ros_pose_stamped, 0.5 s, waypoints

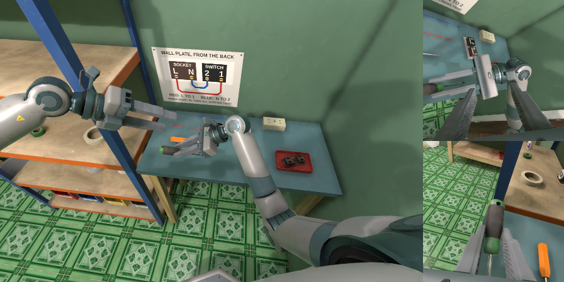R 603 -36 132, 30 76 -58, 95 -32 7, 29. L 554 -18 335, 4 -83 -56, -33 -54 78, 60. Base. Head -17 49. Camera 130 -22 723, 62 -19 -76, -29 -96 0
right_pose: {position: {x: 0.6034, y: -0.0360, z: 0.1322}, orientation: {x: -0.711, y: -0.532, z: -0.390, w: 0.243}}
right_gripper: {position: 0.0292}
left_pose: {position: {x: 0.5535, y: -0.0179, z: 0.3349}, orientation: {x: 0.871, y: -0.137, z: 0.098, w: 0.461}}
left_gripper: {position: 0.0597}
base: {forward: 0.0000, left: 0.0000, turn_left: 0.000}
head: {pan: -0.298, tilt: 0.860}

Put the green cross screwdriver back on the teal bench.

right_pose: {position: {x: 0.6209, y: -0.0040, z: 0.0705}, orientation: {x: -0.777, y: -0.505, z: -0.318, w: 0.202}}
right_gripper: {position: 0.0002}
left_pose: {position: {x: 0.5536, y: -0.0173, z: 0.3346}, orientation: {x: 0.871, y: -0.137, z: 0.098, w: 0.461}}
